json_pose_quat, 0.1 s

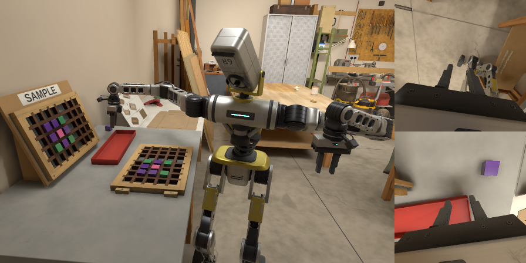R -13 -735 70, 4 -8 -100, -92 -38 -1, 43. L 250 330 131, 0 0 -100, 21 -98 0, 35. Base. Camera 1110 129 536, -89 -28 -35, -31 95 3
{"right": {"position": [-0.013, -0.735, 0.070], "rotation": [0.023, 0.830, -0.556, 0.041], "gripper": 0.043}, "left": {"position": [0.250, 0.330, 0.131], "rotation": [0.001, 0.994, 0.105, -0.001], "gripper": 0.035}, "base": [0.000, 0.000, 0.000]}

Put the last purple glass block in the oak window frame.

{"right": {"position": [-0.048, -0.785, 0.066], "rotation": [0.061, 0.781, -0.617, 0.079]}, "left": {"rotation": [0.000, 0.994, 0.105, 0.000]}}
